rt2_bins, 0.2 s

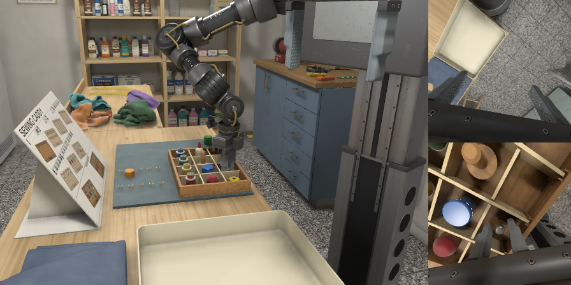R 249 -299 35, 0 0 -100, -95 -31 0, 28. L 538 245 446, 0 0 -100, 0 100 0, 110. Base. Camera 928 524 505, -57 -75 -34, -80 60 1

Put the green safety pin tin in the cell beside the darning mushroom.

0 127 126 145 128 128 128 189 128 128 128 128 128 128 0 128 128 128
